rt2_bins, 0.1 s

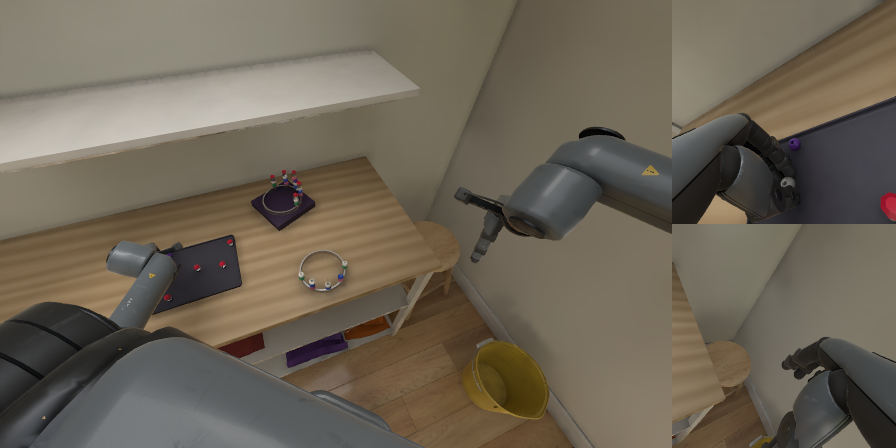R 520 -145 1073, 0 0 -100, 96 -28 0, 96, tips 17 -13 122, 29 106 123, 6 107 125, -18 107 121. L 293 656 801, -1 1 -100, -43 -90 0, 9, tips 16 -32 124, 24 -57 125, 6 -58 125, -13 -40 66. Camera 120 27 1500, 58 23 -78, 36 -93 0

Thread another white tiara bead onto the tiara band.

0 128 128 128 128 128 128 0 128 128 128 128 128 128 128 128 128 128 128 128 128 128 134 128 128 128 255 128 128 128 128 128 128 128 128 128 128 128 127
